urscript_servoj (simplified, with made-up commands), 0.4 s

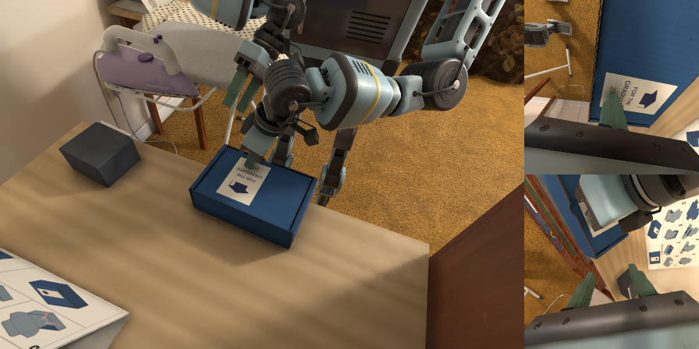R joints 92 29 -116 135 32 -106 34, 367 -164 170, 64 -27 -72, 71 -13 69, 60. L joints 55 -3 -58 75 42 -87 142, 443 -100 85, 5 -28 -96, 99 -10 8, 0. Torso joints 508. Base. Camera 838 42 565, -60 -17 -78, -33 94 4
right: servoj([1.5997, 0.5146, -2.0187, 2.3485, 0.5504, -1.8448, 0.5983])
right: rq_move(117)
left: servoj([0.9522, -0.0581, -1.0102, 1.3011, 0.7293, -1.5122, 2.4800])
left: rq_move(255)
set_torso([0.508])
set_base([0.000, 0.000, 0.0000])

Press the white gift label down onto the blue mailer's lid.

right: servoj([1.6017, 0.5154, -2.0177, 2.3485, 0.5509, -1.8448, 0.5968])
left: servoj([0.9583, -0.0558, -0.9988, 1.3131, 0.7412, -1.5334, 2.4820])
left: rq_move(162)
set_base([0.000, 0.000, -0.0004])
